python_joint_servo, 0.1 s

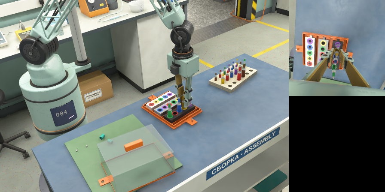R joints -41 38 114 0 28 -55, 557 456 76, 0 0 -100, 100 10 0, 26. Torso joints 146. Base. Camera 1498 -285 930, -72 41 -56, 54 83 -9
arm.servo_j([-0.713, 0.663, 1.988, 0.002, 0.490, -0.959])
arm.gripper.move(0.026)
torso.move(0.146)
base.move(0.000, 0.000, 0.000)

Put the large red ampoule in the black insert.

arm.servo_j([-0.713, 0.659, 1.988, 0.002, 0.494, -0.959])
